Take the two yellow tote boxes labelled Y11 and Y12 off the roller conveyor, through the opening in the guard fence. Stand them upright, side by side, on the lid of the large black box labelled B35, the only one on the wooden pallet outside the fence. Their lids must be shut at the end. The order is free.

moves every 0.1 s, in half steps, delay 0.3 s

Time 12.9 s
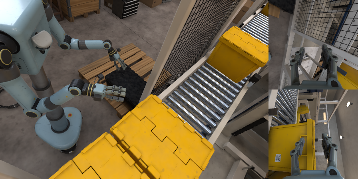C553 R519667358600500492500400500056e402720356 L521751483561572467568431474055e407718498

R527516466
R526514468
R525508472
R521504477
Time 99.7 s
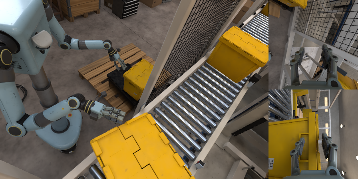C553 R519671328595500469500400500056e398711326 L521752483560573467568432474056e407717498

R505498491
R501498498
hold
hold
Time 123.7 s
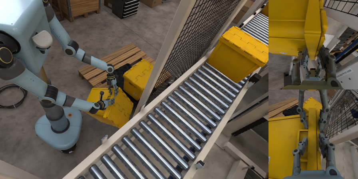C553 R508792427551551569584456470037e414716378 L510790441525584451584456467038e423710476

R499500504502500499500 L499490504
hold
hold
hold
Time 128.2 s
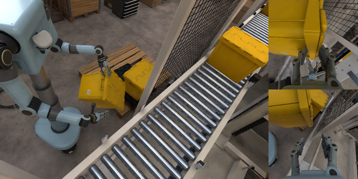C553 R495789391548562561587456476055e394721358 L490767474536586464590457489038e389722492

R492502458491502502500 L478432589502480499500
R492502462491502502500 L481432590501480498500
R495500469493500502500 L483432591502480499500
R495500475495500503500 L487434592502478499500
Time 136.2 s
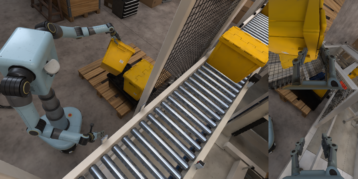C553 R492843372546572552588457482055e392772348 L508784611545586526535457583037e415733553

L499500498
hold
L497486497
hold
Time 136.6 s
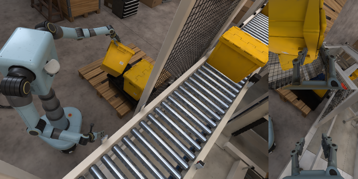C553 R493843372546572552588457482055e392772348 L509789611544586526535457583037e417734551

hold
hold
hold
L499484498
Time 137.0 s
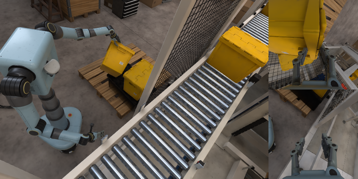C553 R492843372546572552588457482055e392772348 L509790610544586526535457584037e418734550

L499484496
hold
hold
hold
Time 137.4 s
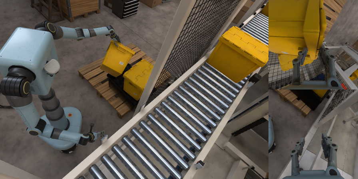C553 R492843372546572552588457482055e392772348 L509789611544586526535457583038e418734550

hold
L497490497
L497492497
L497494497
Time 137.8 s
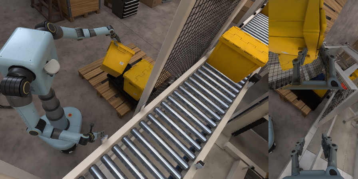C553 R492843372546572552588457482055e392772348 L509789610544586526535457584037e418734550

L496494499
L497496497
L497496497
L497496497
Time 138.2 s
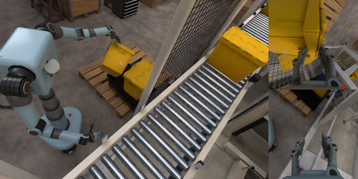C553 R492843372546572552588457482055e392772348 L509791610544586526535457584037e418735550

L496494499
L499494498
L497488497
hold
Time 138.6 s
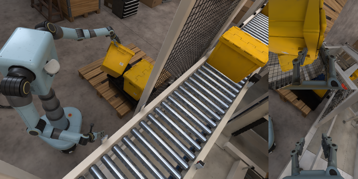C553 R492843372546572552588457482055e392772348 L509792610544586526535457584037e418735550

hold
hold
hold
hold
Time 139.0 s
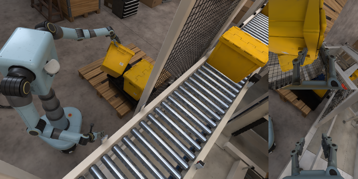C553 R492843372546572552588457482055e392772348 L509792610544586526535457584037e418735550

hold
L490488497502500499500
L482490497501500496500
L467492499502500492500
L457494498501500490500
L445496494502500488500
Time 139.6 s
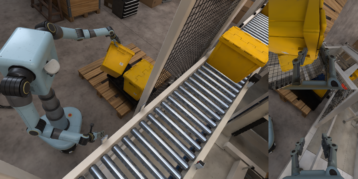C553 R493843372546572552588457482055e392772348 L508792610544586526535457583037e417735550

L440500492503500489500
L436502489503500489500
L436504485503502489500
L436506483503502489500
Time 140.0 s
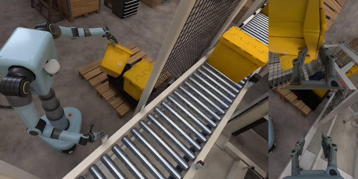C553 R492843372546572552588457482055e392772348 L500793610550582527530454584037e402737555

L438508484503502489500
L443510483503506489500
L447510482505508491500
L456510485506508493500
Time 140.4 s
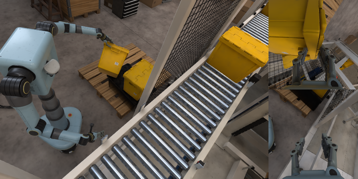C553 R492843372546572552588457482055e392772348 L488795608558576530524449583037e383730563

L467508486503508497500
L474506488502506499500
L476504489502504499500
L478504489
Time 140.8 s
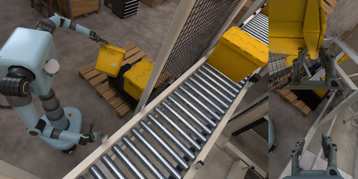C553 R492843372546572552588457482055e392772348 L478797605566569530522444580037e373719568

L482504490502504501500
L482504490502504501500
L482504490502506501500
L484504491502504501500
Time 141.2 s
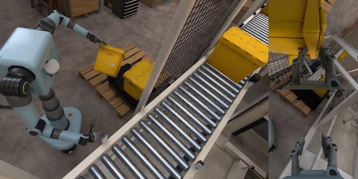C553 R492843372546572552588457482055e392772348 L474798602569566530522441578038e371714569

L484504489504504501500
L483504487504506501500
L483504480506506500500
L481504465509506498500
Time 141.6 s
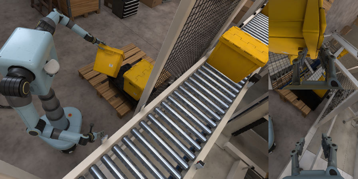C553 R492843372546572552588457482055e392772348 L472799600571564531522439576038e371712570

L477506451513504498500
L476508441515504498500
L475510438515502498500
L477510445515502498500
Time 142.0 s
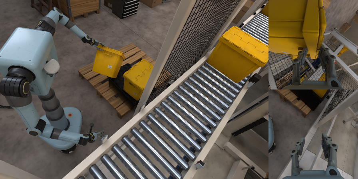C553 R492843372546572552588457482055e392772348 L469800595573560532523435572038e370710570

L480510454511502497500
L487508467509502498500
L490506476505502497500
L495502488502500499500
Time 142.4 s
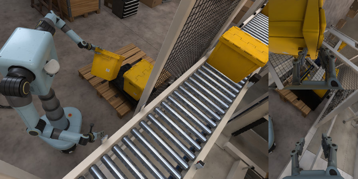C553 R492843372546572552588457482055e392772348 L464802582575554537523426563038e362718566

L497500495
hold
hold
hold
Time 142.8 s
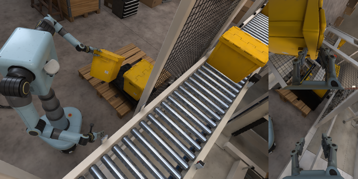C553 R492843372546572552588457482055e392772348 L462803577576551539522422559038e357724562

hold
L500502500
L499504502
L499504502
hold
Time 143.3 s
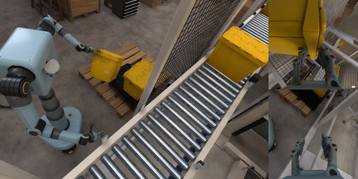C553 R492843372546572552588457482055e392772348 L462803577576551539522422559038e356724562

hold
L498506491502500501500
L496508480504502499500
L491512466509502498500
L488514455511500497500
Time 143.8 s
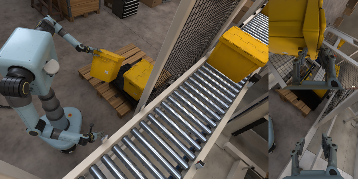C553 R492843372546572552588457482055e392772348 L462803576576551539522422559038e356725562

L480522442514500494500
L475526436517504493500
L468532440519506493500
L467534449519508493500
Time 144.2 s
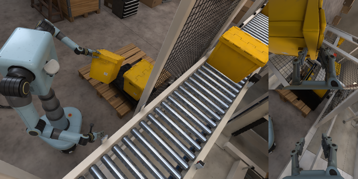C553 R492843372546572552588457482055e392772348 L460806569577548542521418553038e350733555

L465534458516510494500
L468534467514510494500
L468534476512510495500
L468534482511510497500
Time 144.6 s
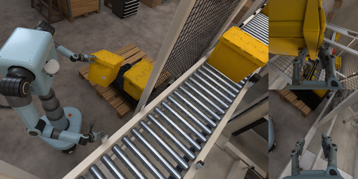C553 R492843372546572552588457482055e392772348 L453812557582537545518410540038e340747536

L466534490511510497500
L466534494511510497500
L466536496510512495500
L463538497510512495500
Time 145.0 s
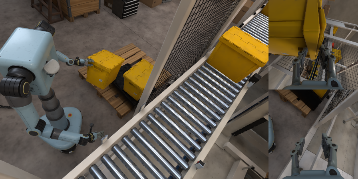C553 R492843372546572552588457482055e392772348 L446819551587528542516406529038e336751526

L460542503512514495500
L459546504512514493500
L465544504512512495500
L472536502509508497500
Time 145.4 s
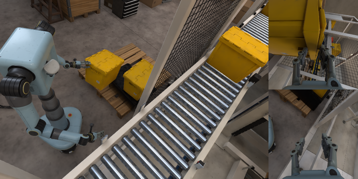C553 R492843372546572552588457482055e392772348 L439827549591519536514403518038e336754521

L479528502507506498500
L487520502505504497500
L495510503
hold
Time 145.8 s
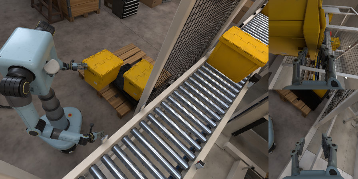C553 R492843372546572552588457482055e392772348 L430835550595511528509401508038e341759518

hold
L502498501499500502500
R500502500
R500506500e500506500 Le490498505
R500512500e500514500 Le483500509
